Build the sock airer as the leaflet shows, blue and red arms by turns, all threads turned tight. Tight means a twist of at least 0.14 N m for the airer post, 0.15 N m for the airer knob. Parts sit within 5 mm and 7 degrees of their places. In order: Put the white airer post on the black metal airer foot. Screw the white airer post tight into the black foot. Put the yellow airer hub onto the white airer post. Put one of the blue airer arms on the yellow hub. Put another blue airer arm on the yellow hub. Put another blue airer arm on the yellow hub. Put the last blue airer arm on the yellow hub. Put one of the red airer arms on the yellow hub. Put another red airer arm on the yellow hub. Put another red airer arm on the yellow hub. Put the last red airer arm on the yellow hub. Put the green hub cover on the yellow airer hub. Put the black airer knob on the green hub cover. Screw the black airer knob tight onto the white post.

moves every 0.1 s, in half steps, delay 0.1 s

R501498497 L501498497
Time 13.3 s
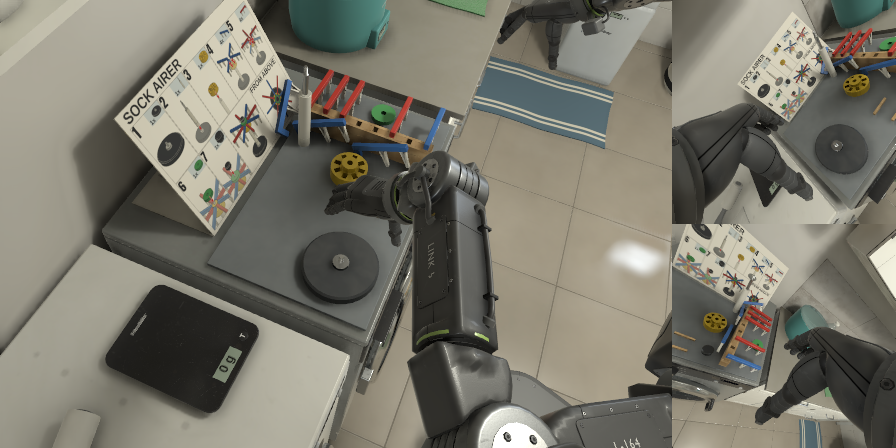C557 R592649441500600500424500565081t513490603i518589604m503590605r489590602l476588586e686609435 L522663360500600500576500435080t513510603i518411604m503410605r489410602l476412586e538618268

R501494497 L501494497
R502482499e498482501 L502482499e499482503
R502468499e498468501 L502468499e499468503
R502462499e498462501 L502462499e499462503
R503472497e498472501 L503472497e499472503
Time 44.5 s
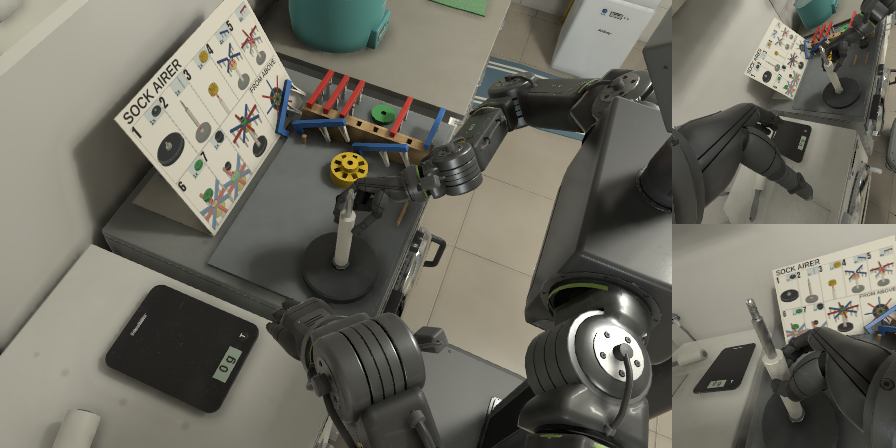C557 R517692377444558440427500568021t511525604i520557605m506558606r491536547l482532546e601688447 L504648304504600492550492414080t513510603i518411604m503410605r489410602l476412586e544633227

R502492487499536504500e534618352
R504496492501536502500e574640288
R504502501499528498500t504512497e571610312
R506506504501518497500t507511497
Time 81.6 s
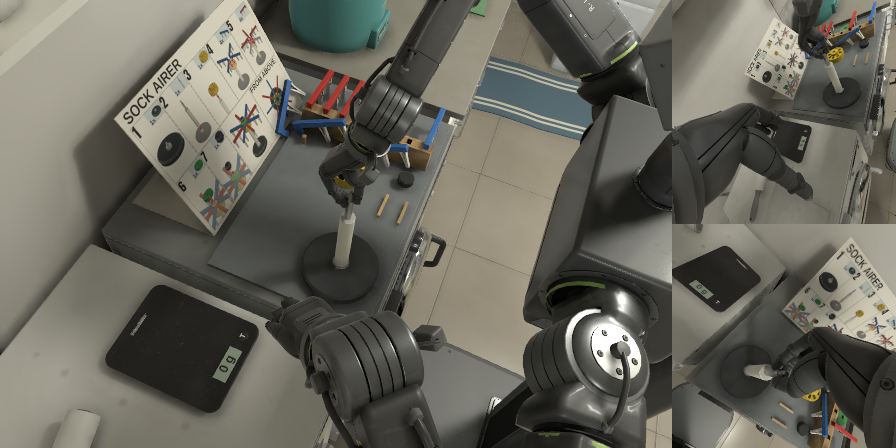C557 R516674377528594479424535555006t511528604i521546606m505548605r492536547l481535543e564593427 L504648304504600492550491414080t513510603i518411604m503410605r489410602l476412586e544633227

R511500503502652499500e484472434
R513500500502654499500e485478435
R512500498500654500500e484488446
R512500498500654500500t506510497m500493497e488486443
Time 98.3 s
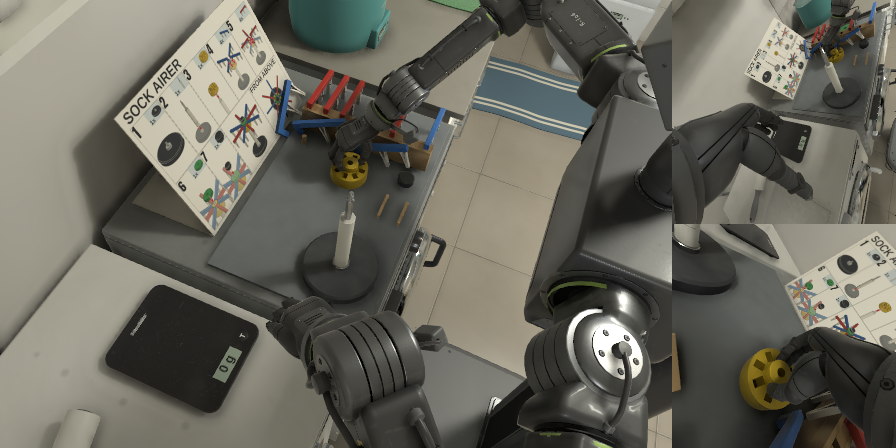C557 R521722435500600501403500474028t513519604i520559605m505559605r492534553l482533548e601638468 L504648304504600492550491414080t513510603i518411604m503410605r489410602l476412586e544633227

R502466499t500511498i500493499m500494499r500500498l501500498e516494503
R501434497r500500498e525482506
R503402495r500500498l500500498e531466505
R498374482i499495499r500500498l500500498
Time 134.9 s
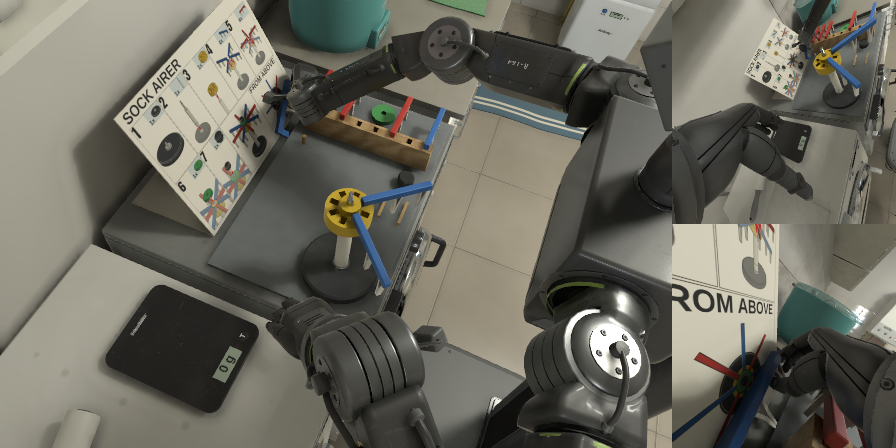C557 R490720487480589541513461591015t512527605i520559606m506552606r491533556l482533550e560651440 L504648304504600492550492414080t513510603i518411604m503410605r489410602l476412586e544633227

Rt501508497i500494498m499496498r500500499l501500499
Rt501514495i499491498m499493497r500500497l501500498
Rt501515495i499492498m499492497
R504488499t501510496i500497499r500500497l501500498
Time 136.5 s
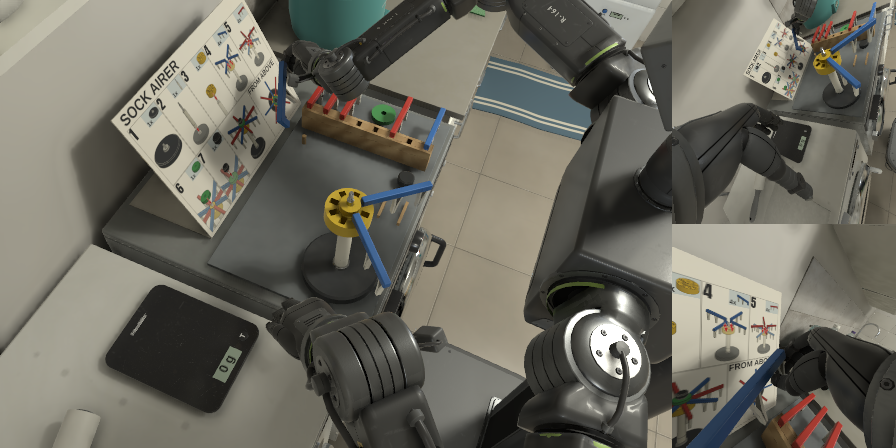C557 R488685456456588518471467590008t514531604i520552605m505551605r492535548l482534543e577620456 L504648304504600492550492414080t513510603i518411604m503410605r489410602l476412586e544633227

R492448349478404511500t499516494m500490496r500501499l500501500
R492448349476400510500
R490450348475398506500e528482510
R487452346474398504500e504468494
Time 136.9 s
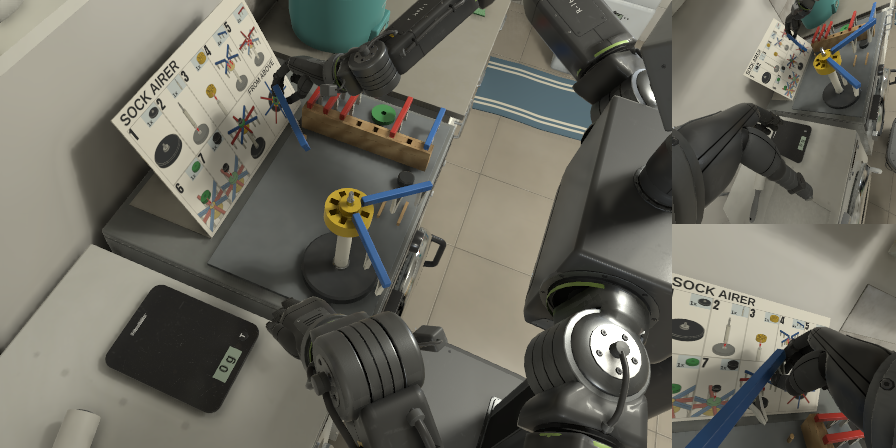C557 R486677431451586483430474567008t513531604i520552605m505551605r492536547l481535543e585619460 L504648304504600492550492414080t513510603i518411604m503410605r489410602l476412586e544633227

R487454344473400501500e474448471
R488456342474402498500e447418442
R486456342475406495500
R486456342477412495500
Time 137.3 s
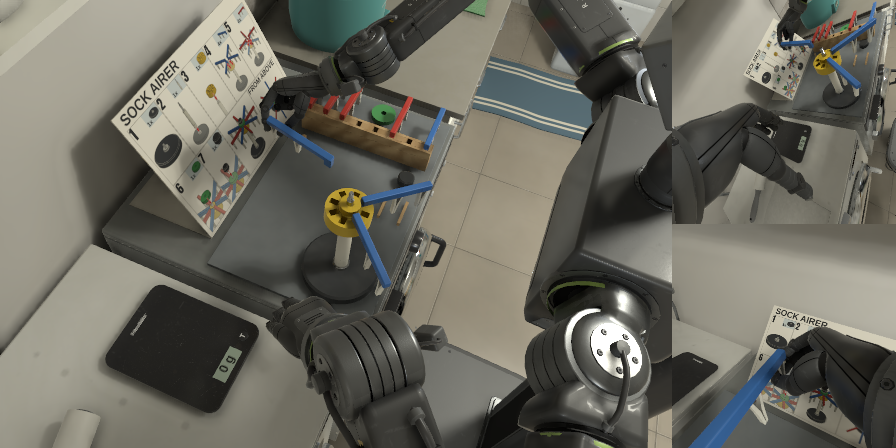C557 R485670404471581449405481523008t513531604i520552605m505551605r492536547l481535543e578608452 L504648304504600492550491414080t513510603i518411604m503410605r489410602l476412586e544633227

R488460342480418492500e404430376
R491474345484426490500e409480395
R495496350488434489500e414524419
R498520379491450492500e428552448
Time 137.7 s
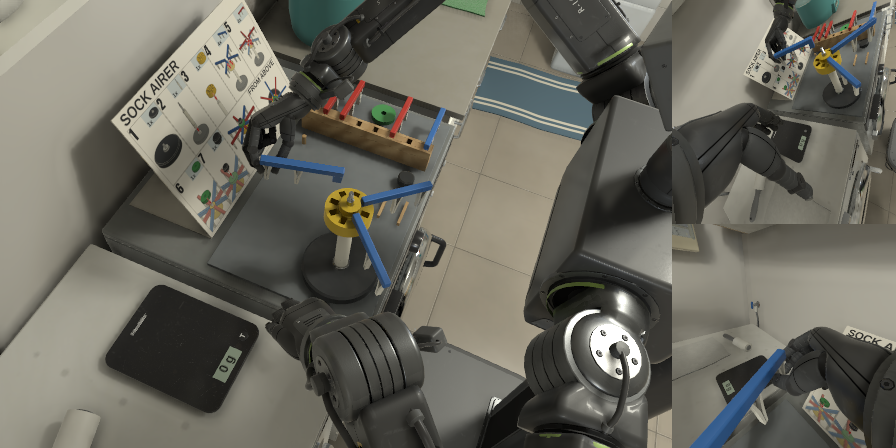C557 R484664378502576434403485480008t513531604i520552605m505551605r492536547l481535543e564600434 L504648304504600492550492414080t513510603i518411604m503410605r489410602l476412586e544633227

R499542420492468494500e446568476
R501546460495482497500t498515494m500489495e467560494
R501532485
Rt497510496i499499500m500491496
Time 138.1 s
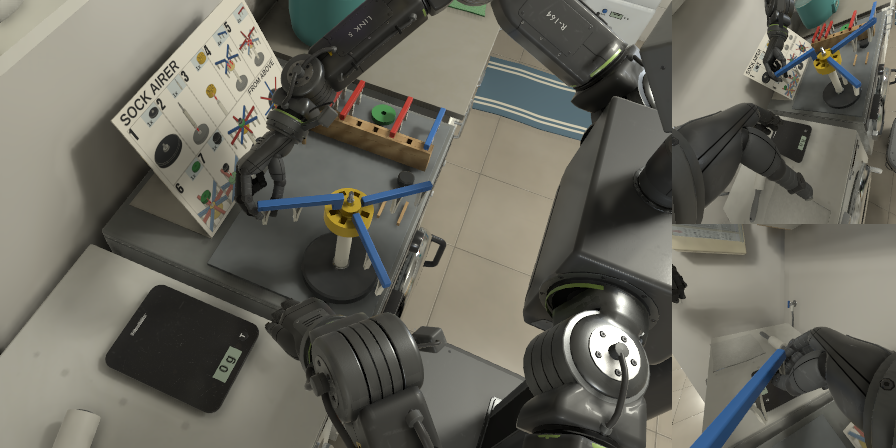C557 R484670365517573434408487463008t513531604i520552605m505551605r492536547l481535543e557609431 L504648304504600492550491414080t513510603i518411604m503410605r489410602l476412586e544633227

hold
hold
Rt499511496
Rl501499501
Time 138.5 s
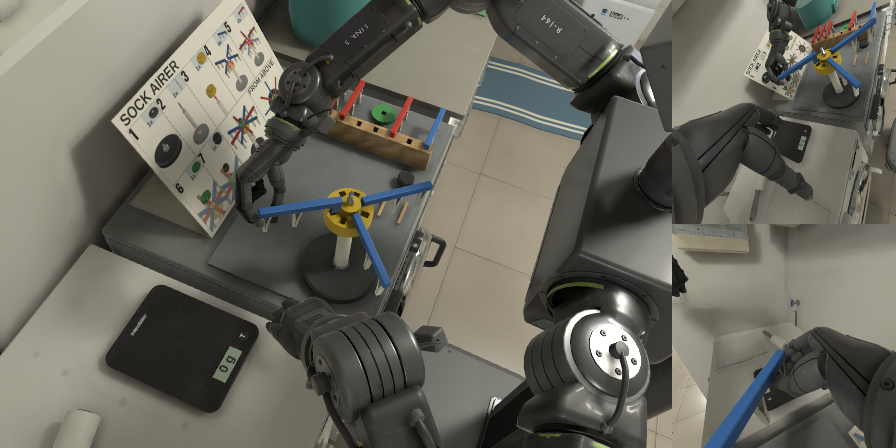C557 R484671364517573434408487462009t511530604i519552605m505551605r492536547l481535543e557610431 L504648304504600492550492414080t513510603i518411604m503410605r489410602l476412586e544633227

Rm500493497
hold
Rl501499501
Ri500499500
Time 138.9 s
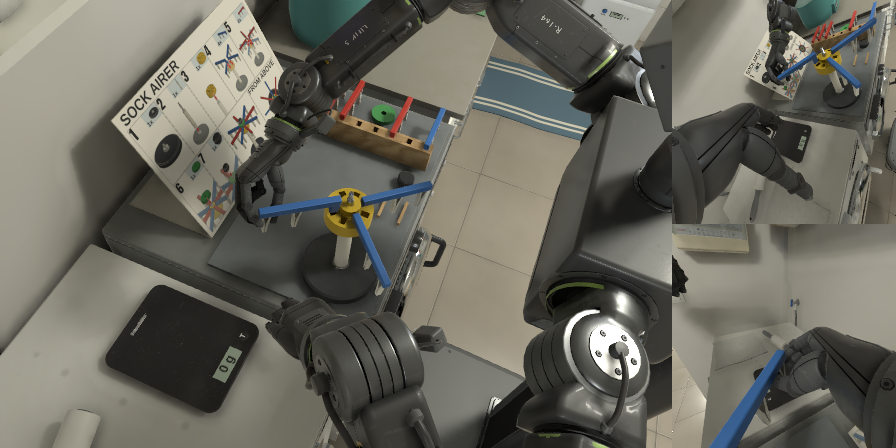C557 R484671364517573434408487462009t511530604i519552605m506552605r492536547l482534544e557610431 L504648304504600492550492414080t513510603i518411604m503410605r489410602l476412586e544633227

Rl501499501
hold
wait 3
R506502500506496504500
R508504498513492508500e497502499
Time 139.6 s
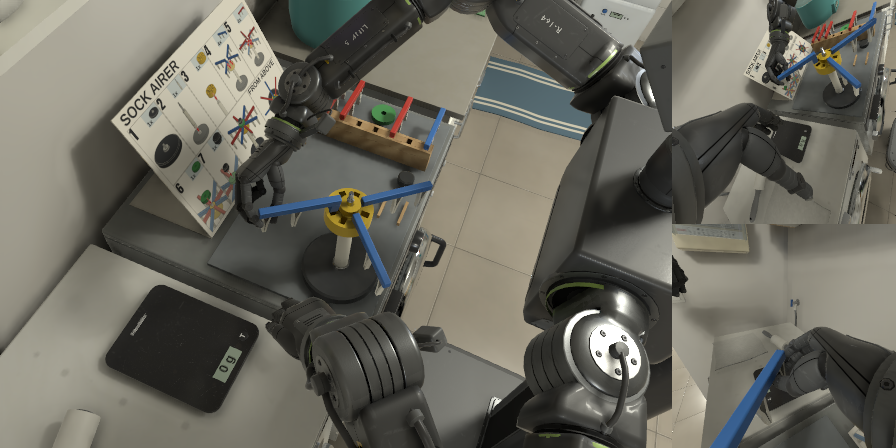C557 R484671364517573434409487462009t512530604i519553605m506552605r492536547l483533544e557610431 L504648304504600492550492414080t513510603i518411604m503410605r489410602l476412586e544633227

R510506497518490511500e497502499
R508506498518490511500e497502499
R506508498513492508500e497504499
R504508499
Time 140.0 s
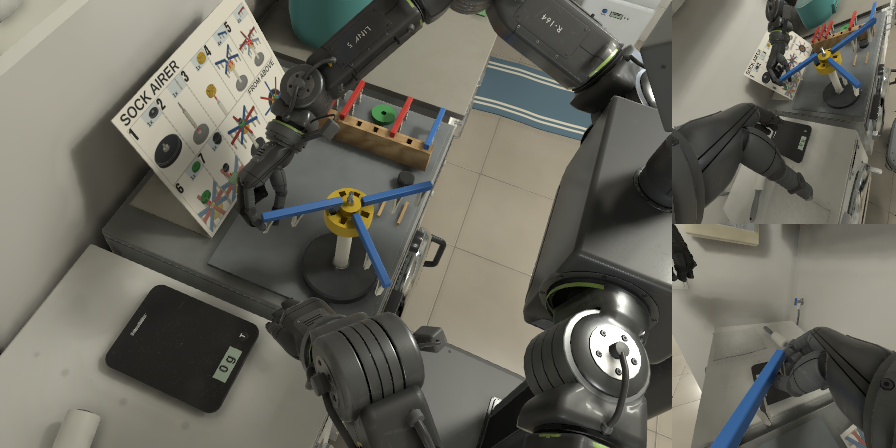C557 R485673364516580442412486455009t511530604i519553605m506552605r492536547l483533544e557610431 L504648304504600492550492414080t513510603i518411604m503410605r489410602l476412586e544633227

R504510501
R503508501
R504504501
R506502498
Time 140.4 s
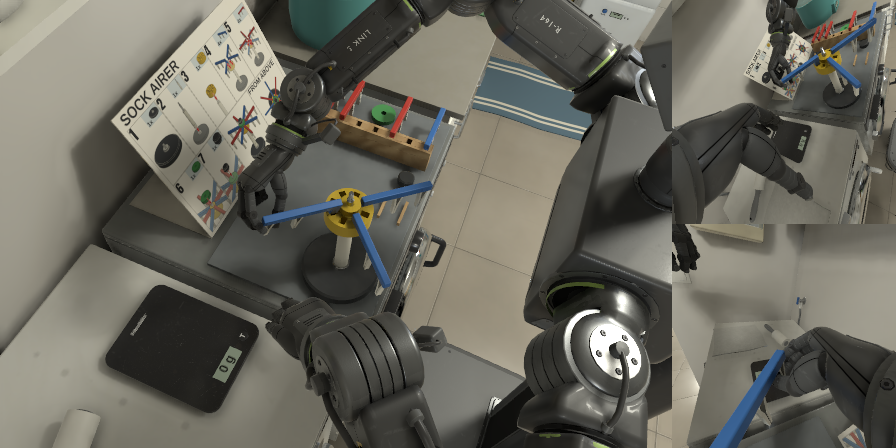C557 R485675364516581443412485454009t511530604i519553605m506552605r492536547l483533544e557611432 L504648304504600492550492414080t513510603i518411604m503410605r489410602l476412586e544633227

R510500497
R508502498
R504506501494500496500
R501512502491502490500
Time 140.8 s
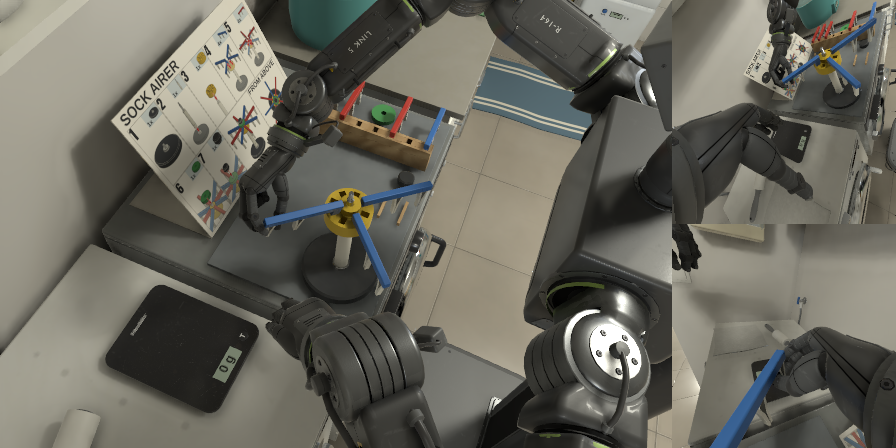C557 R485675363517580443412486454009t511530604i519553605m506552605r492536547l483533544e557611432 L504648304504600492550492414080t513510603i518411604m503410605r489410602l476412586e544633227

R498520507482502483500
R496526508478502478500e488558508
R496530508475500476500e485566505
R497530505479498480500
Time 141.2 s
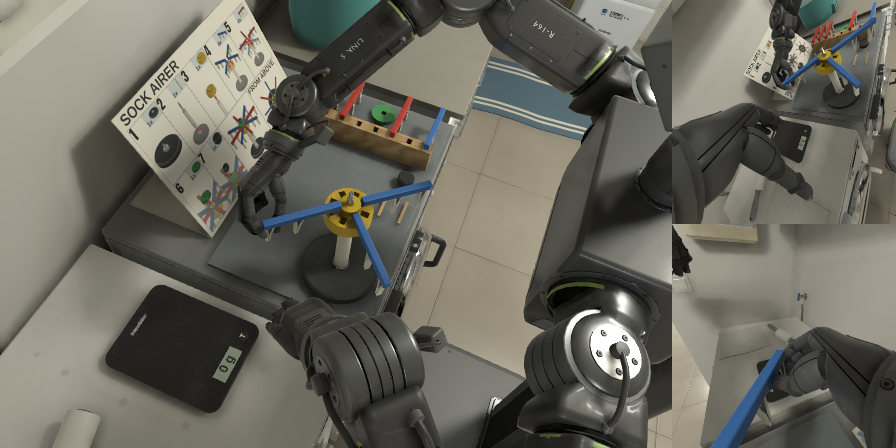C557 R485679364525571435411491456009t511530604i519553605m506552605r492536547l483533544e555619433 L504648304504600492550492414080t513510603i518411604m503410605r489410602l476412586e544633227

R501526502
R502520499494498494500
R504512499
hold
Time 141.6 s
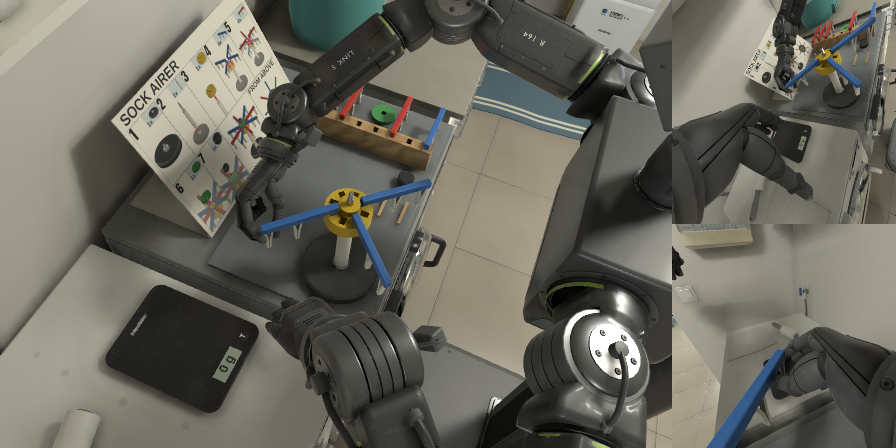C557 R485682364530566431411494456009t512530604i519553605m506552605r492536547l483533544e553624432 L504648304504600492550492414080t513510603i518411604m503410605r489410602l476412586e544633227

hold
hold
hold
Rt500505499i500499500m500496499l500499501
Rt500499500i500499500m500499500l500500501
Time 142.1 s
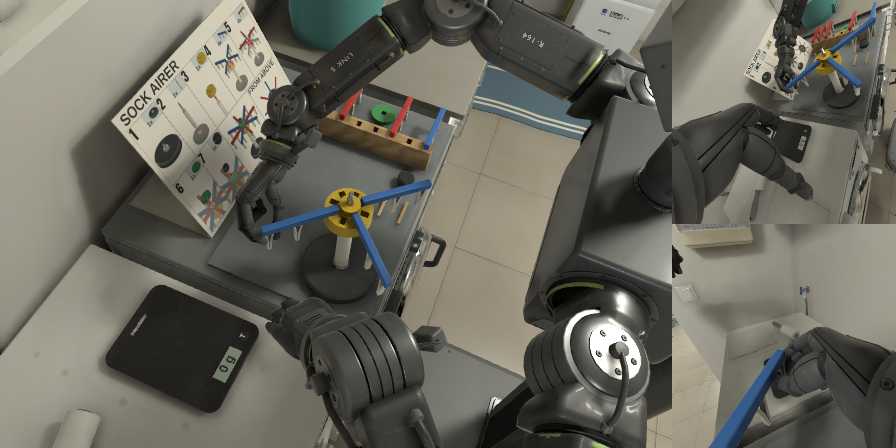C557 R485683364530566431411494456010t512530604i519553605m506552605r492536547l483533544e553624432 L504648304504600492550492414080t513510603i518411604m503410605r489410602l476412586e544633227

Ri500501500m500501500l500501500
Rt500499500i500502500m500502500l500501499
Rt500499500i500503500m500502500
Rt500498500i500504500m500503500
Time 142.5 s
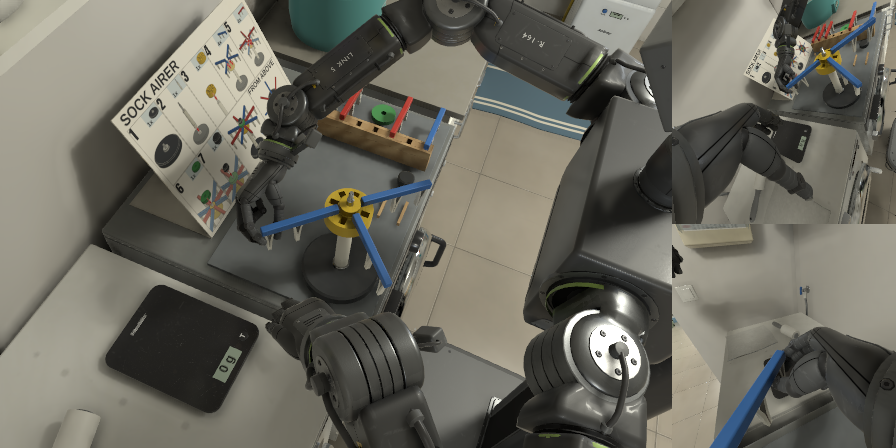C557 R485683364530566431411494456014t512528604i520555605m506554606r492536547l482534544e553624432 L504648304504600492550492414080t513510603i518411604m503410605r489410602l476412586e544633227

Rt500493500i500505500m500505500r500500502l500500501
R503498501i500503500r500499503l500500503
Rt501495500r500498506l500499502
Rr500500504l501498503
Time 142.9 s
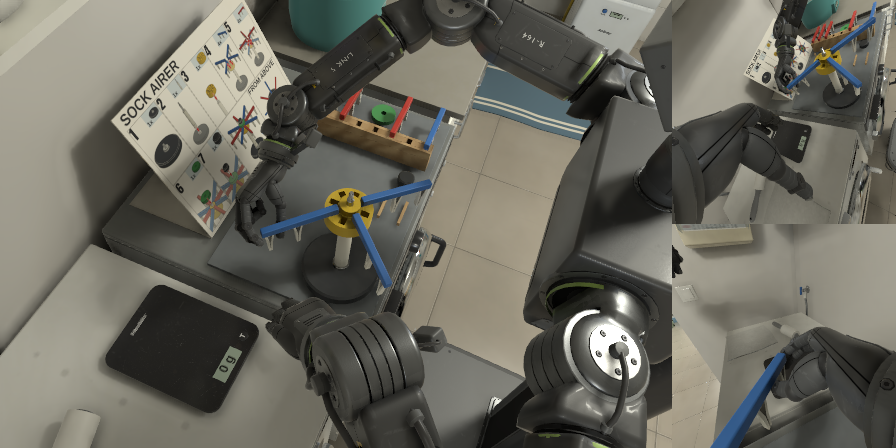C557 R485683364530566431411494456025t512522604i520559605m506559606r492534550l482533546e553624432 L504648304504600492550492414080t513510603i518411604m503410605r489410602l476412586e544633227

Rr500500502l501499502
Rt500499500r500500502
R497496516l500500501
R488494542l500500501e501518508
R491494576501504502500r500500502e518516530
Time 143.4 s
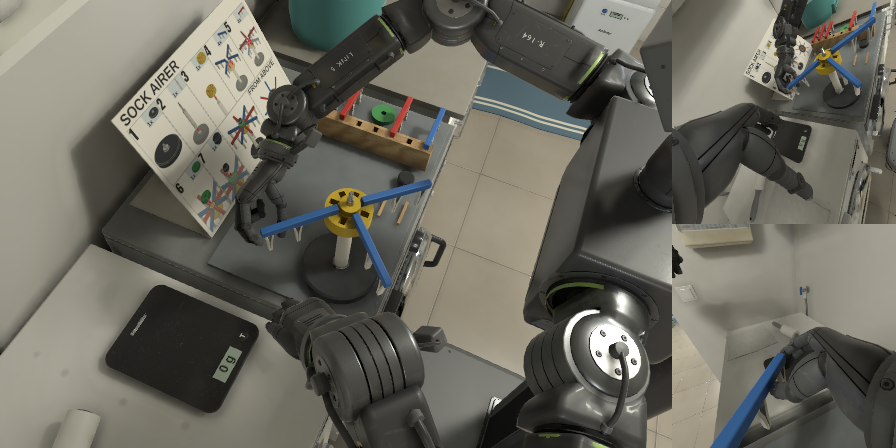C557 R484682365530566431411494456026t512520604i520559605m506559606r492534554l482532549e553625433 L504648304504600492550492414080t513510603i518411604m503410605r489410602l476412586e544633227

R512500606502514506500
R544510622506524511500l500501501
R580518621509532516500
R609526614512540517500
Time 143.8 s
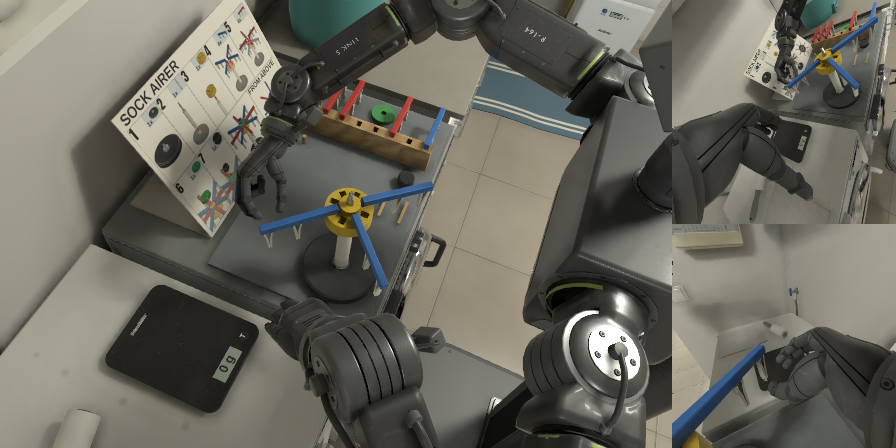C557 R485683381521568430407491463026t512520604i520559605m506559606r492534556l482532550e564625446 L503648304504600492550492414080t513510603i518411604m503410605r489410602l476412586e544633227

R625530604514544518500
R631534598518546517500
R632534594522548516500
R631536592525548513500
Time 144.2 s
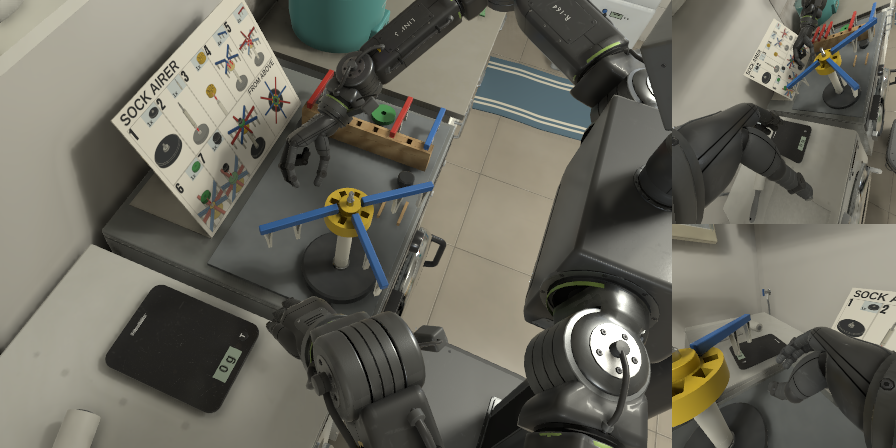C557 R503689399496575434402483486026t512520604i520559605m506559606r492534556l482533550e589625463 L504648304504600493550492414080t513510603i518411604m503410605r489410602l476412586e544633227

R632536589528546508500
R631534590528542501500
R629534590527540493500e653510511
R625534594527538487500e661534498
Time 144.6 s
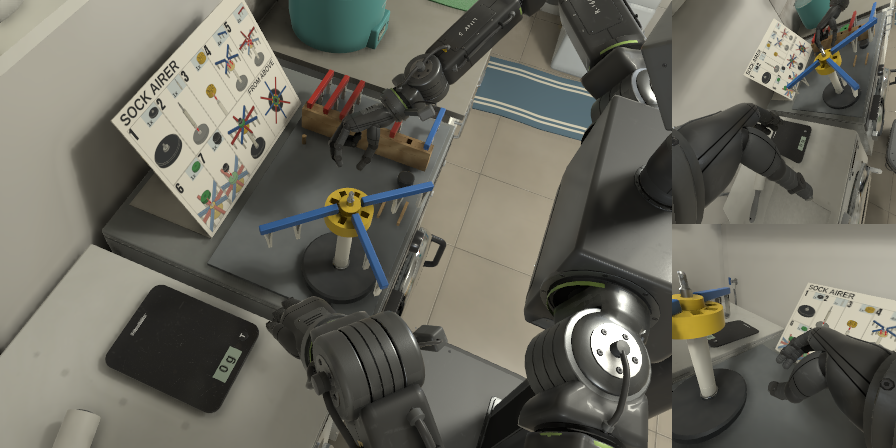C557 R523694416477583449403478509026t512520604i520559605m506559606r492534556l482533550e615627469 L504648304504600492550492414080t513510603i518411604m503410605r489410602l476412586e544633227

R625538594525534479500e673560483
R625538592523530474500e673576464
R625538592518526471500e663576451
R622536590515524470500e640560439
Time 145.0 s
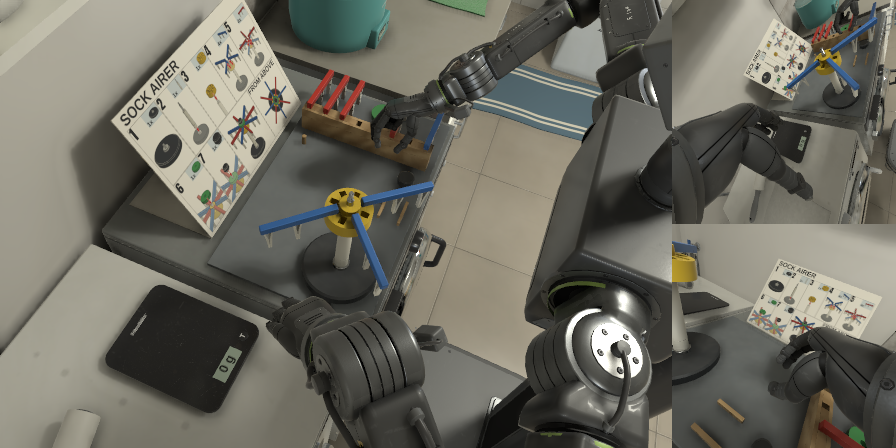C557 R543700432476591467405485526026t512520604i520559605m506559606r492534556l482533550e644638466 L504648304504600492550492414080t513510603i518411604m503410605r489410602l476412586e544633227

R617534592512520471500e615528441
R604530586510518473500e585502451
R585524573506514481500e561490461
R560516554504510486500
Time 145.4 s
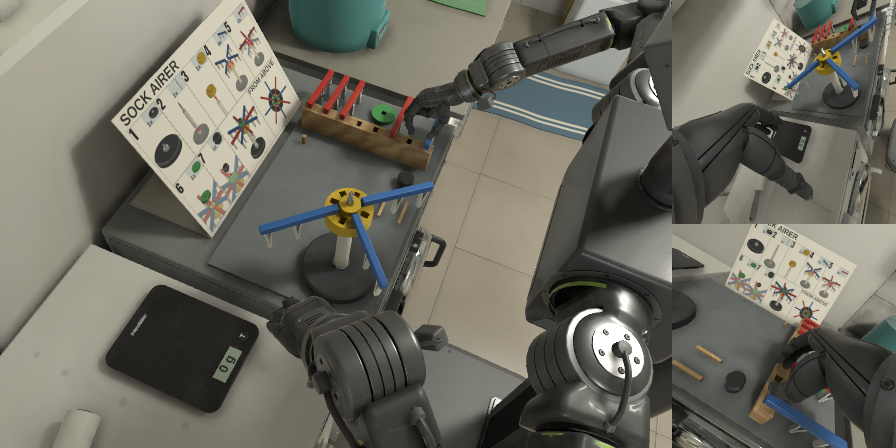C557 R561706447486596475407496537026t512520604i520559605m506559606r492534556l482533550e661641457 L504648304504600492550492414080t513510603i518411604m503410605r489410602l476412586e544633227

R533508531
hold
hold
hold
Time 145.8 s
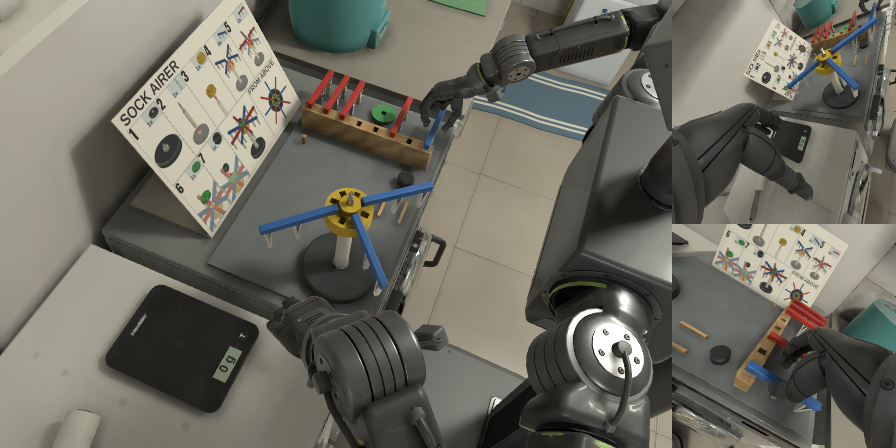C557 R566707452490597476408500540026t512520604i520559605m506559606r492534556l482533550e663640455 L504648304504600492550491414080t513510603i518411604m503410605r489410602l476412586e544633227

hold
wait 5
R498512494
R497524490
R494536489502498499500
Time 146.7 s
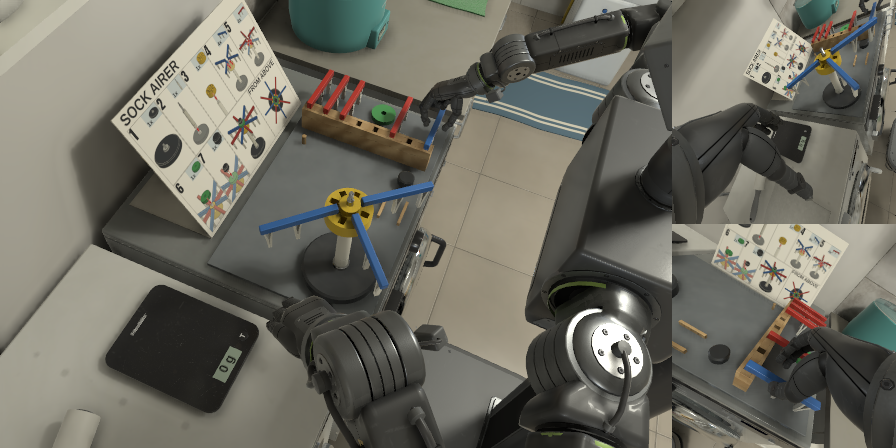C557 R566708452490597476408500540026t512520604i520559605m506559606r492534556l482533550e662640456 L504648304504600492550492414080t513510603i518411604m503410605r489410602l476412586e544633227

R494536489e475494519
R498526492
R500514494
hold
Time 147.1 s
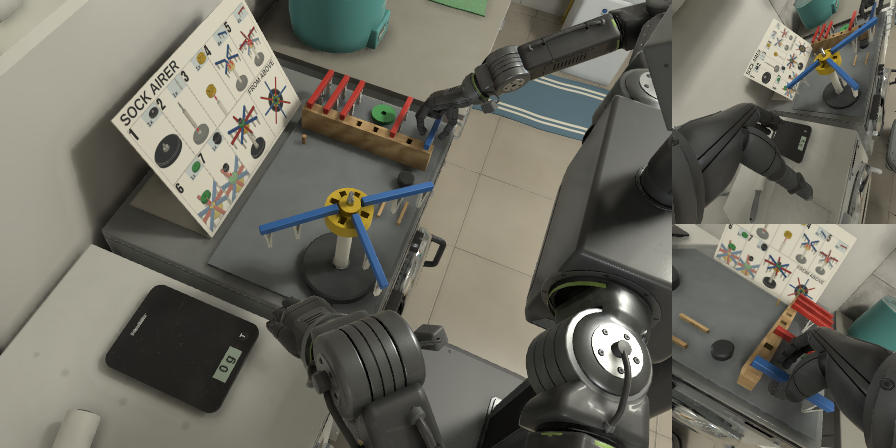C557 R565714451490597477408500539026t512520604i520559605m506559606r492534556l482533550e659640458 L504648305504600492550491414080t513510603i518411604m503410605r489410602l476412586e544633227

hold
hold
hold
Rt500504500i500495500m499494499
hold
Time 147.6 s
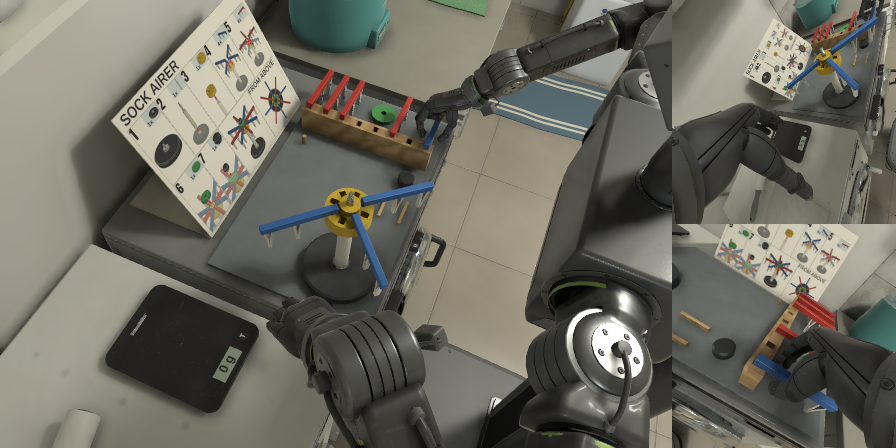C557 R565714451490597477408500539024t512521604i520558605m506558605r492534556l482533550e659640459 L504648304504600492550491414080t513510603i518411604m503410605r489410602l476412586e544633227

Rt500504500i500495500m500494500
Rt500503500i500495500m500496500
Rt500503500i500495500m500495500
Rt500503500i500495500m500495500
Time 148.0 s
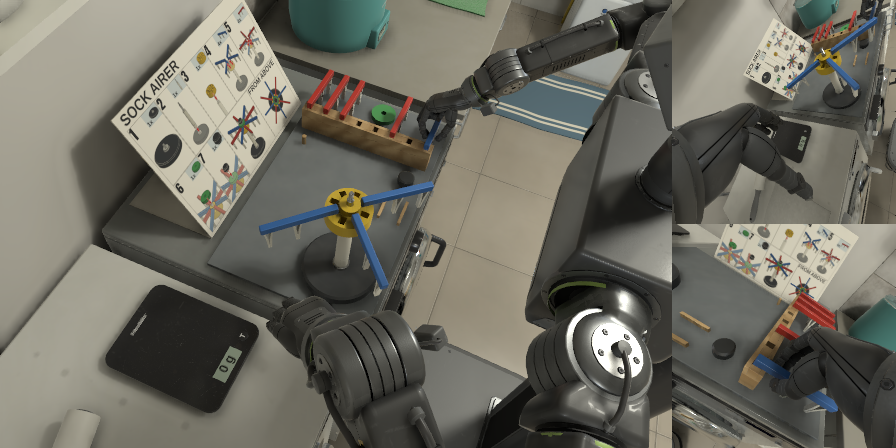C557 R565714451490597477408500539013t512526604i520551606m505551605r492534556l482533550e659640459 L504648304504600492550491414080t513510603i518411604m503410605r489410602l476412586e544633227

Rt500504500i500494500m500495500
Rt500504500i500500499m500501500
Rt500503499i500497499m500498499
Rt501507498i499495498m500495498r500500498l500500499
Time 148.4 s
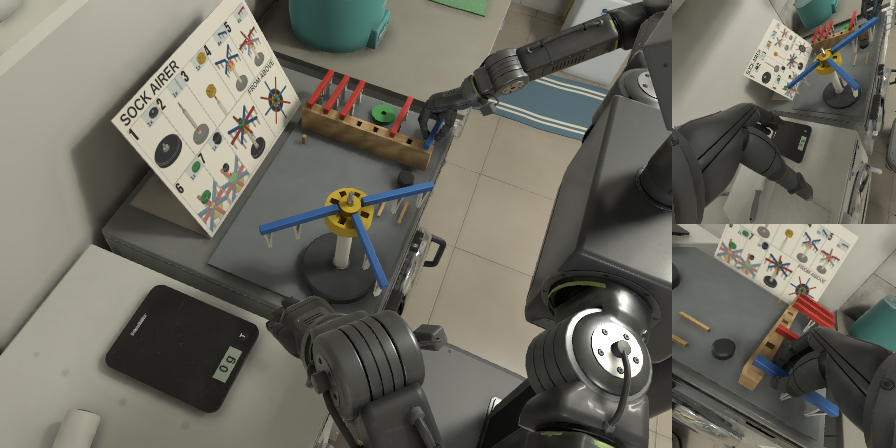C557 R565714451490597477408500539010t512528605i520550606m505550606r492534556l482533550e659640459 L504648304504600492550491414080t513510603i518411604m503410605r489410602l476412586e544633227

Rt501511496i499492497m500492496l500500498
Rt501512496r499500497l501500498
R502488499t501513496i498492497m499493497l501500498
R502470499r500500498l501500498
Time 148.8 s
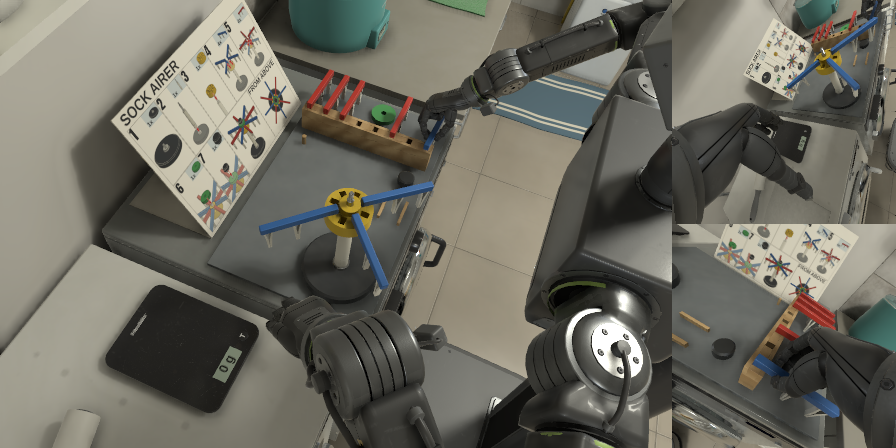C557 R565714451490597477408500539008t513528604i520549605m506548605r491534553l483533548e659640458 L504648305504600492550491414080t513510603i518411604m503410605r489410602l476412586e544633227

R499444498r500500498l500500498
R492420496500498500500r500500498l500500498
R474400483501490497500
R446392465501482496500i499493498r500500498l500500498
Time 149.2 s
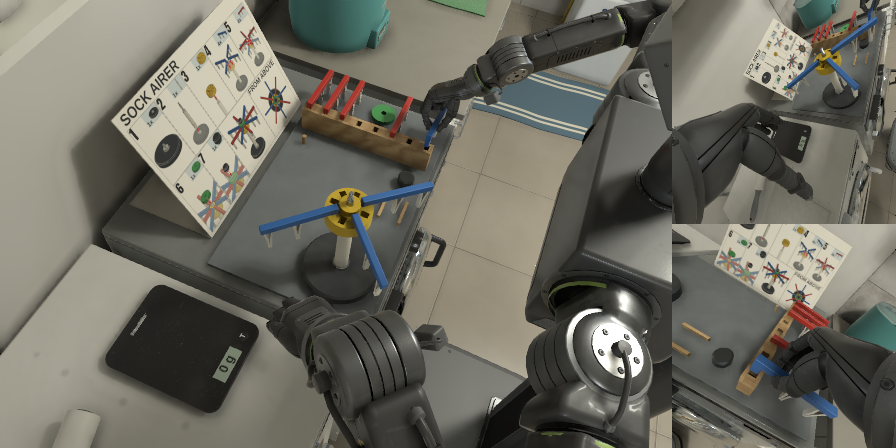C557 R564703450491597477407500538007t512528604i519548605m505548605r492534550l482533545e661639457 L504648304504600492550492414080t513510603i518411604m503410605r489410602l476412586e544633227

R421392446501472491500
R403398429503464491500
R395408419504460488500r500501498l500501499
R392414409506456487500
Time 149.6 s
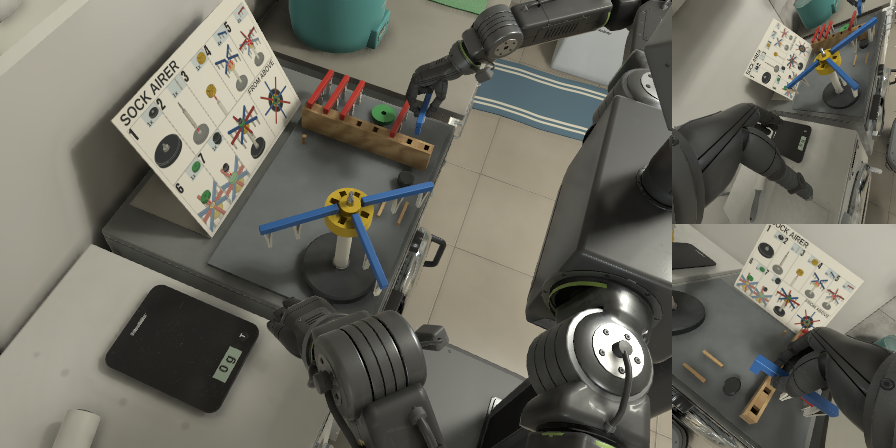C557 R550686440500598478402505521007t512528604i519548605m505548605r492534549l482533544e645636465 L504648305504600492550491414080t513510603i518411604m503410605r489410602l476412586e544633227

R394422402508454487500e330454541
R396426395509452489500
R399432390509452489500
R401438383510454491500
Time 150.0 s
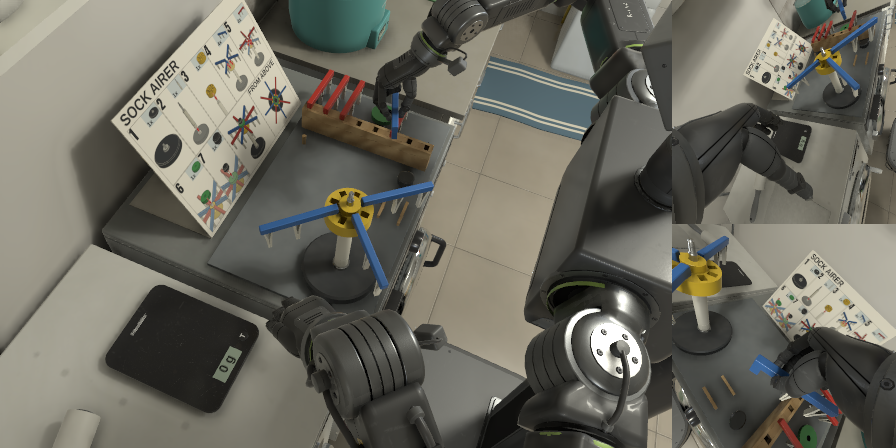C557 R533674424513598485401512495007t512528604i520548605m505548605r492535548l482534543e616629470 L504648304504600492550491414080t513510603i518411604m503410605r489410602l476412586e544633227

R405444377510456491500
R408450372510458492500e332448450
R414460372510462492500e342454436
R421472374509468495500e359462429
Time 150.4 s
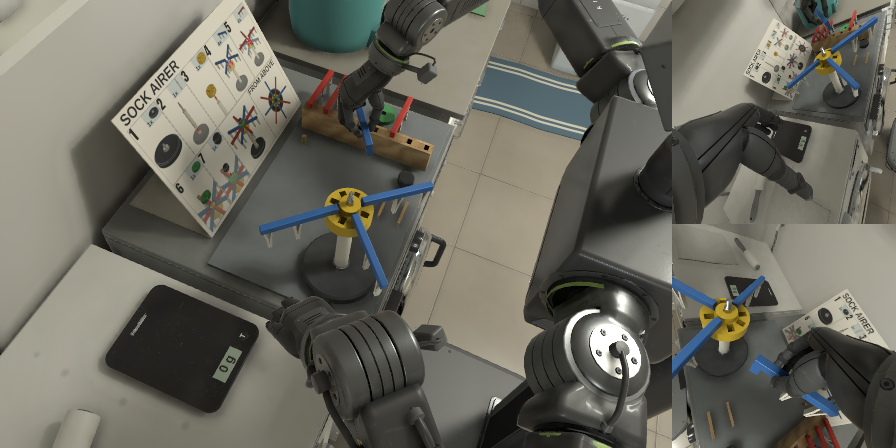C557 R518666404521598495406519472007t512528604i520548605m505548605r492535548l482534543e588620462 L504648304504600492550491414080t513510603i518411604m503410605r489410602l476412586e544633227

R440494393506476498500e391480437
R461520426
R481530462501494502500
R494524487
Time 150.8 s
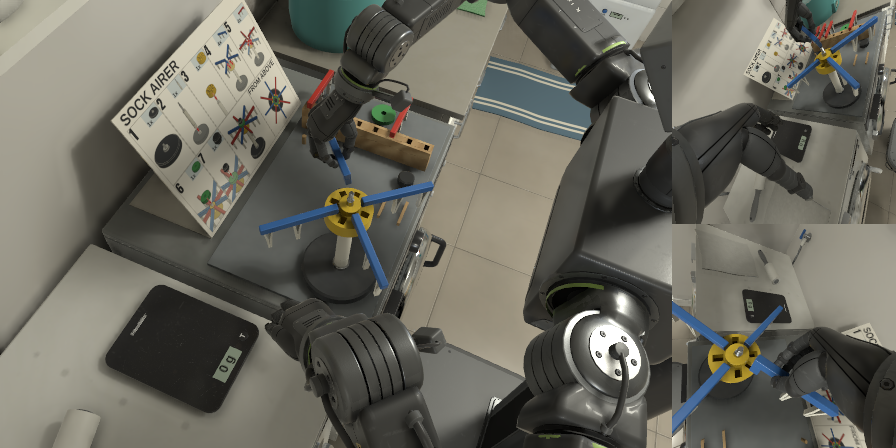C557 R510667389523597500410522463007t512528604i520548605m505548605r492535548l482534543e573618453 L503648304504600492550492414080t513510603i518411604m503410605r489410602l476412586e544633227

hold
hold
hold
hold
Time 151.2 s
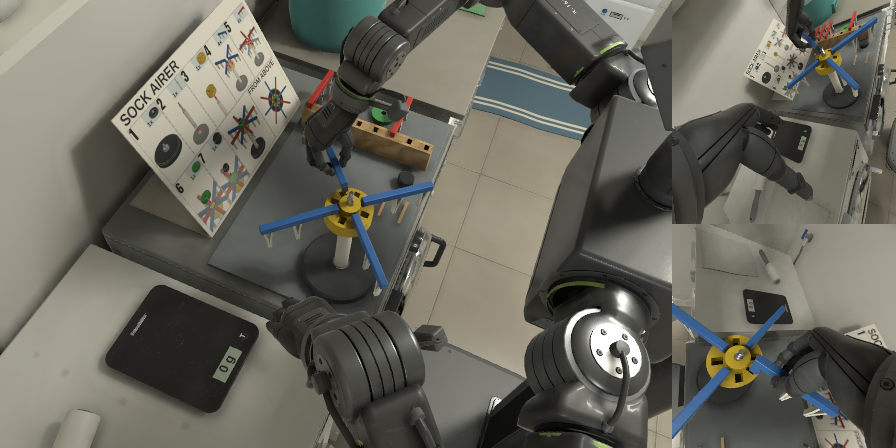C557 R510668389523597500410521463007t512528604i520548605m505548605r492535548l482534543e573619453 L504648304504600492550492414080t513510603i518411604m503410605r489410602l476412586e544633227

R504510499499500498500
R504518501501502497500
R504520501
R504514501
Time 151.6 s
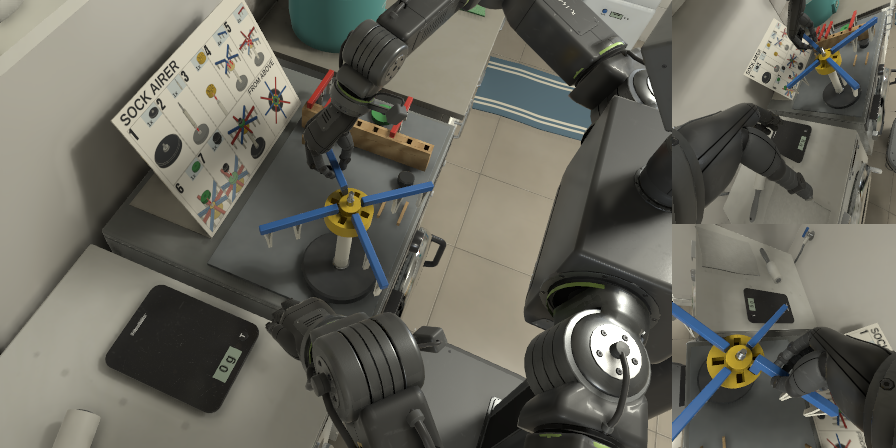C557 R510670389524597500410522463007t512528604i520548605m505548605r492535548l482534543e572620452 L504648304504600492550492414080t513510603i518411604m503410605r489410602l476412586e544633227

R502506499
R501502497
R499500496
R499502496498500501500
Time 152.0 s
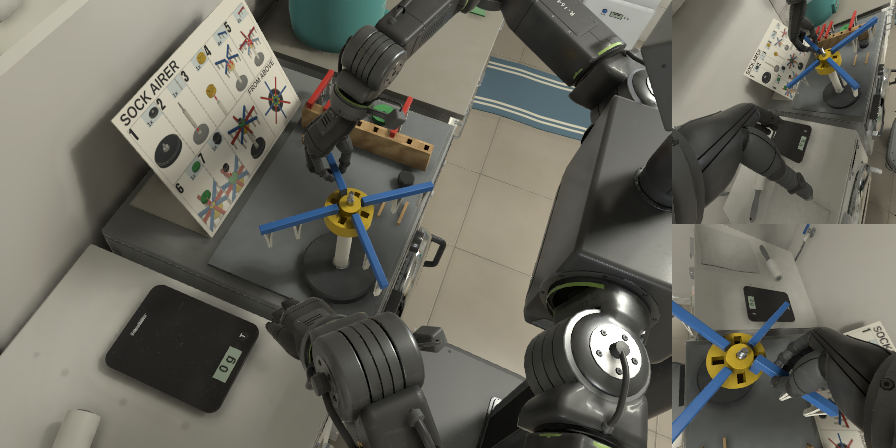C557 R510671388524597500410522464007t512528604i520548605m505548605r492535548l482534543e572620452 L504648304504600492550492414080t513510603i518411604m503410605r489410602l476412586e544633227

R501504502495500504500
R506508506489500510500
R512510511483502518500
R514514512478502524500
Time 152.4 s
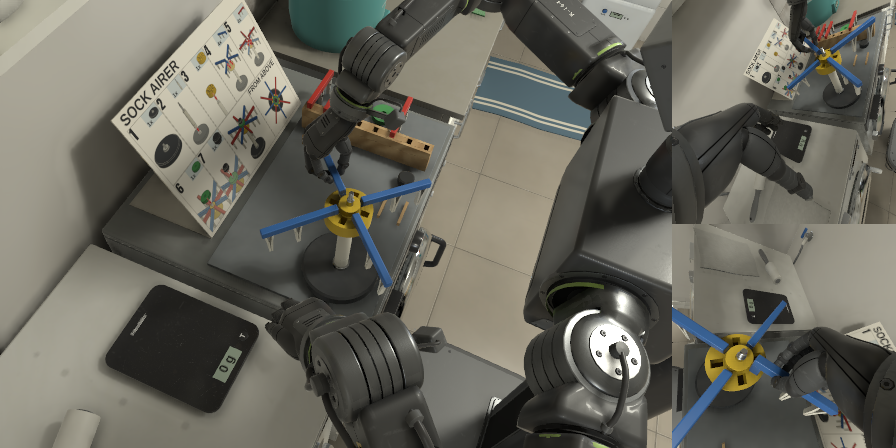C557 R510673388520598495409517463007t512528604i519548605m505548605r492535548l482534543e574622455 L504648304504600492550492414080t513510603i518411604m503410605r489410602l476412586e544633227

R514516510476498525500
R511518507480494521500
R506518504486492515500
R503516501492492507500
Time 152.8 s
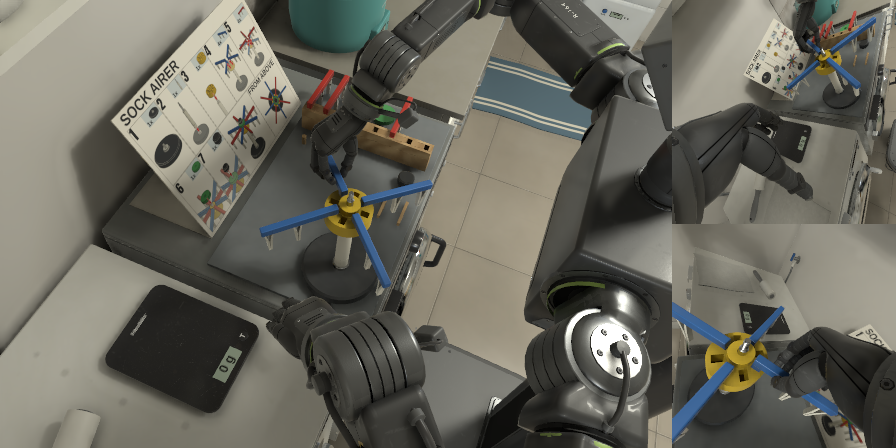C557 R511675389508598484408501460007t512528604i519548605m505548605r492535548l482534543e581628460 L504648304504600492550492414080t513510603i518411604m503410605r489410602l476412586e544633227

hold
hold
hold
hold
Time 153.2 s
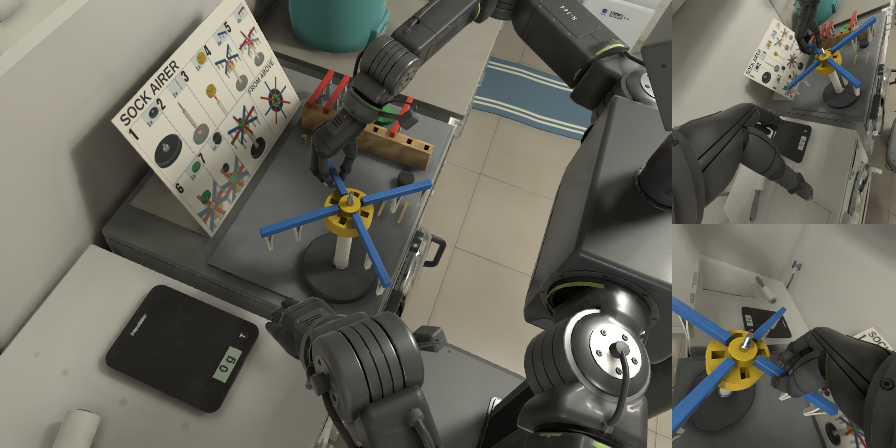C557 R510677389508598483409500458007t512528604i519548605m505548605r492535548l482534543e581630460 L504648304504600492550492414080t513510603i518411604m503410605r489410602l476412586e544633227

hold
hold
hold
R504500501
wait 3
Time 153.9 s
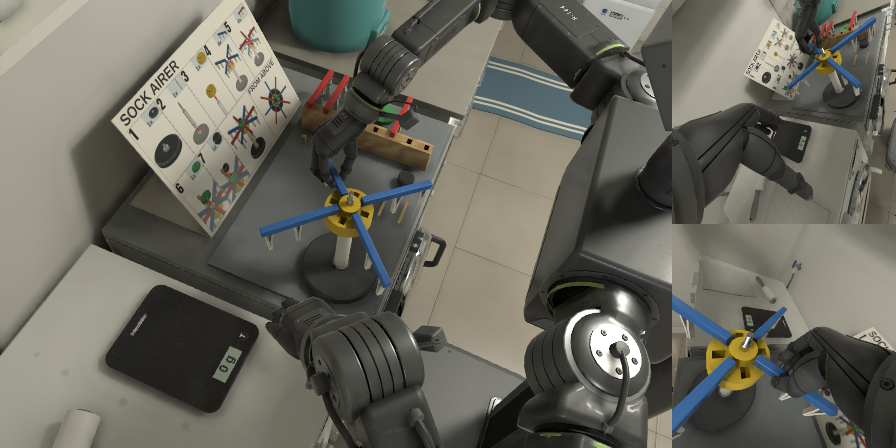C557 R511677389508598483409500458007t512528604i519548605m505548605r492535548l482534543e582630460 L504648304504600492550492414080t513510603i518411604m503410605r489410602l476412586e544633227

R503498501
Rt501507498i500497499m500497499
Rt499500500i500499500m500499500
Rt500499500i500501500m500501500
Rt500499500i500502500m500502500
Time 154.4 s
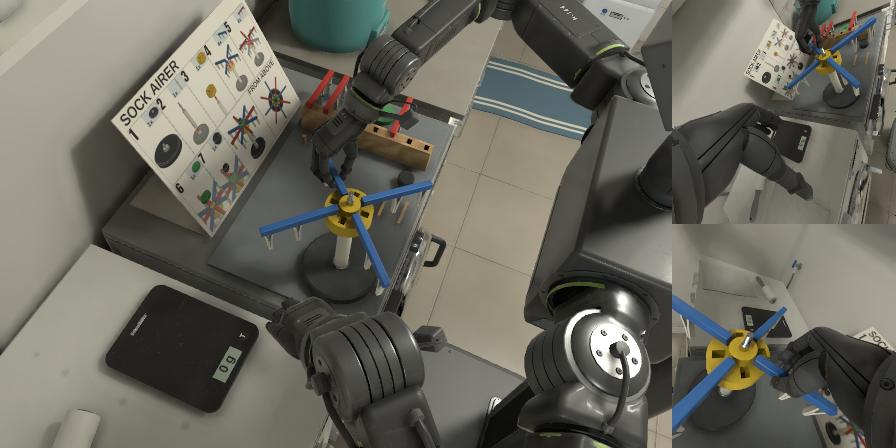C557 R511677389508598483409500458010t512526605i520549606m505548606r492535548l482534543e582630460 L504648304504600492550492414080t513510603i518411604m503410605r489410602l476412586e544633227

Rt500498500i500503500m500502500
Rt500498500i500503500m500503500
Rt500496500i500505500m500506500r500500502l500499503
Rt501498500r500499503
